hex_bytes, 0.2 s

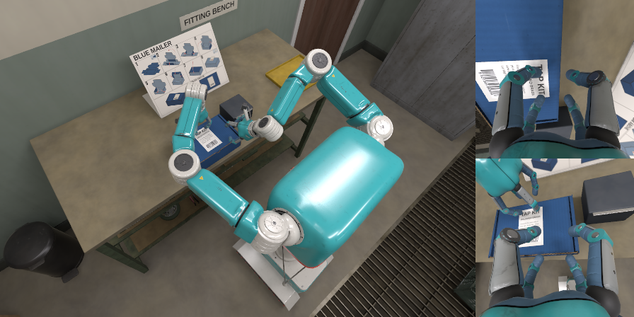R 14 831 640, -56 68 48, 76 65 -4, 59, tips 0 -36 123, 36 0 123, 0 36 123, -36 0 123. L -142 878 697, -8 99 10, -99 -9 8, 51, tips 0 32 123, 35 0 125, 0 -33 124, -32 0 123. Base. Camera 1820, 3 85 52, 100 -3 0

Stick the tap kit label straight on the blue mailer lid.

A4383F7C869E851A3A8698008008008008008008008008008008008008D27327768008008009A98008008007D38007EA800800800800800800800800800
